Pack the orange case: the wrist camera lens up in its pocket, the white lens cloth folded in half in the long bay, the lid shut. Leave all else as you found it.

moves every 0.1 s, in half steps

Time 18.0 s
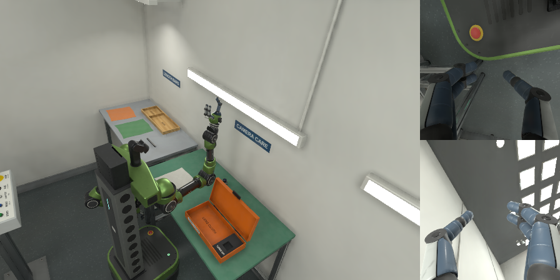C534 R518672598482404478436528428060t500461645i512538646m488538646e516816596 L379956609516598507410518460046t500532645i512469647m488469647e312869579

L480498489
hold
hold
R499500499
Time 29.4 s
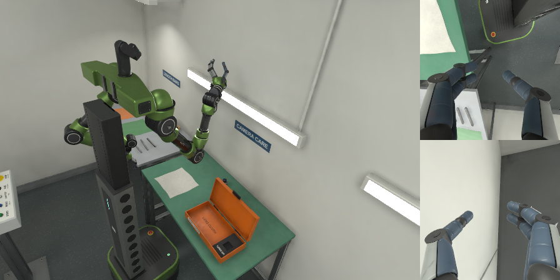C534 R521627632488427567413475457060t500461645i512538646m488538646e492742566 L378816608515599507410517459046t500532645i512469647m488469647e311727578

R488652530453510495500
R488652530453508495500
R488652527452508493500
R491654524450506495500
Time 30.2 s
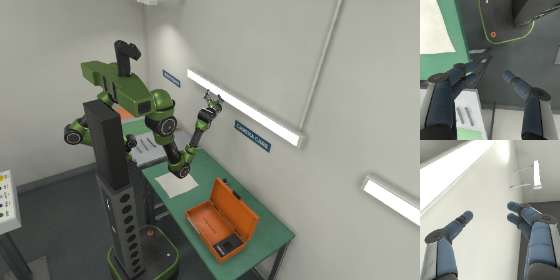C534 R518680641490475596408465482060t500461645i512538646m488538646e472756548 L378816608515599507410517459046t500532645i512469647m488469647e311727578

R505654515450502492500
R507656512449502493500
R513656509449502493500
R516656509449502493500
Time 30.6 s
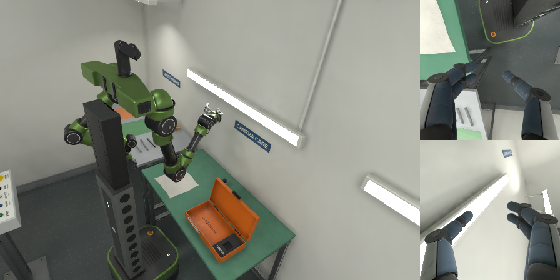C534 R520708644491504599406465493060t500461645i512538646m488538646e467758542 L378816608515599507410517459046t500532645i512469647m488469647e311727578

R521656506449500490500
R526654505449500490500
R528654502449500490500
R531654499450500492500
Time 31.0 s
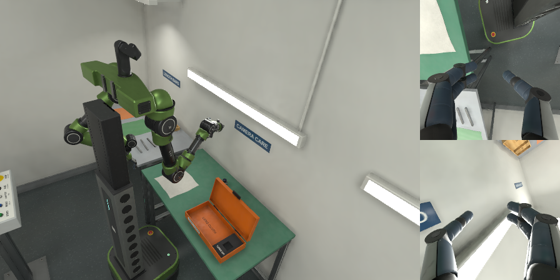C534 R524735645492534594405470502060t500461645i512538646m488538646e464759540 L378816608515599507410517459046t500532645i512469647m488469647e311727578

R534652496449498490500
R537652493450498489500
R538648489450496489500
R539648487450496489500
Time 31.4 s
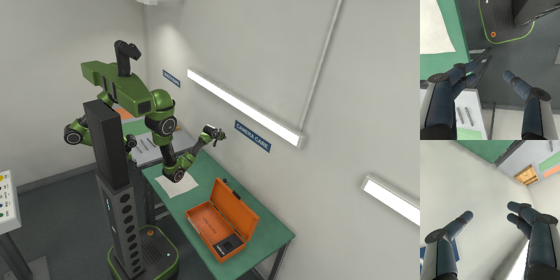C534 R530761644493559580403478508060t500461645i512538646m488538646e465759541 L378816608515599507410517459046t500532645i512469647m488469647e311727578

R540644483449494490500
R542642479447494489500
R542640473447492489500
R543636469449490488500
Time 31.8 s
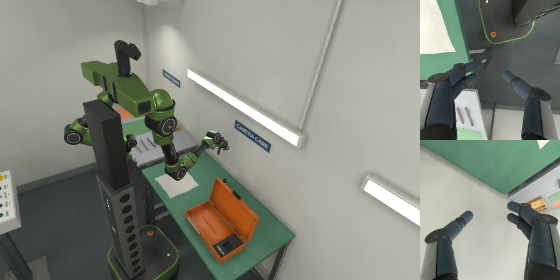C534 R538786640494581558401487509060t500461645i512538646m488538646e468758545 L378816608515599507410517459046t500532645i512469647m488469647e311727578

R541632465447488489500
R543626460446486488500
R541620456446484488500
R541612453447482489500
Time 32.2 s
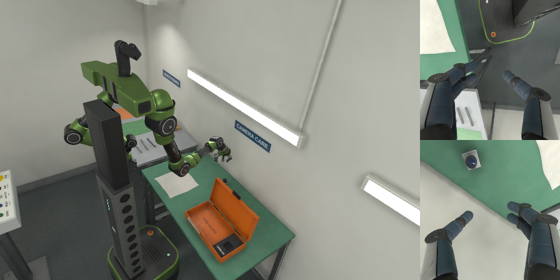C534 R545808633496595530400495503060t500461645i512538646m488538646e472755550 L378816608515599507410517459046t500532645i512469647m488469647e311727578

R535600454452482490500
R531584455456482492500
R523564461463486493500
R517546470472488495500
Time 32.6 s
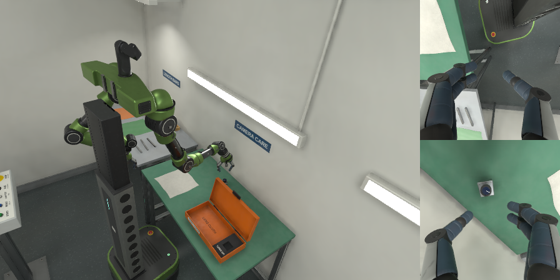C534 R550823625499600506400499494060t500461645i512538646m488538646e477752556 L378816608515599507410517459046t500532645i512469647m488469647e311727578

R508526480483492498500
R504510490
hold
hold
hold
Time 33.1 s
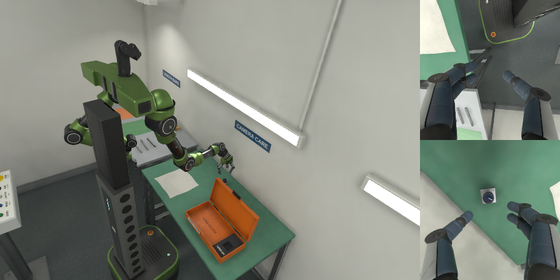C534 R551825623499600500400499491060t500461645i512538646m488538646e479751558 L378816608515599507410517459046t500532645i512469647m488469647e311727578

R501522496501498499500
R503548494
R504574493499496499500
R504586493499494499500
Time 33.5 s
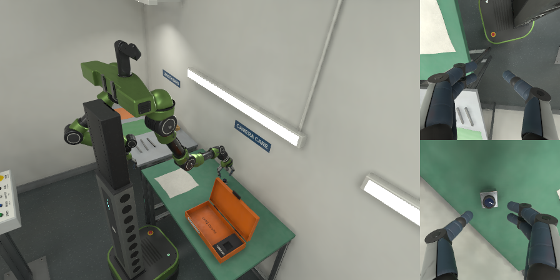C534 R552834623500600500401500489060t500461645i512538646m488538646e480751559 L378816608515599507410517459046t500532645i512469647m488469647e311727578

R504582493
R503574494501496499500
R501558499
R499550499
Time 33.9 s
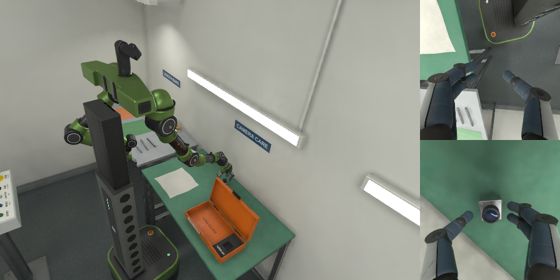C534 R553846622500600500401500487060t500461645i512538646m488538646e485747564 L378816608515599507410517459046t500532645i512469647m488469647e311727578

R499532499
hold
R499502499
hold
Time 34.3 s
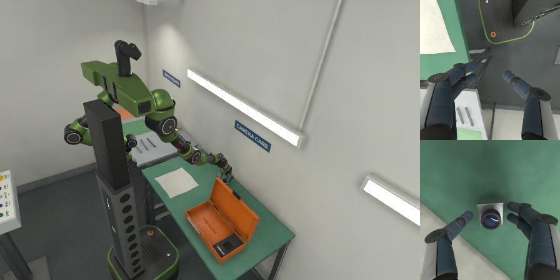C534 R553849622501600500401501487060t500461645i512538646m488538646e488744567 L378816608515599507410517459046t500532645i512469647m488469647e311727578

hold
hold
Rt500505500i500495500m500495500
hold
Rt500505500
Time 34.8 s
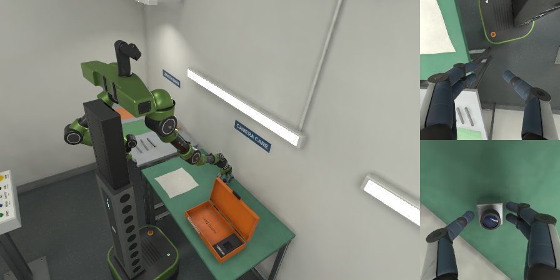C534 R552849622501600500401501487053t500464645i512535646m488535646e487744566 L378816608515599507410517459046t500532645i512469647m488469647e311727578

Rt500505500i500495500m500495500
Rt500505500i500495500m500495500
Rt500505500
Rt500505500i500496500m500496500
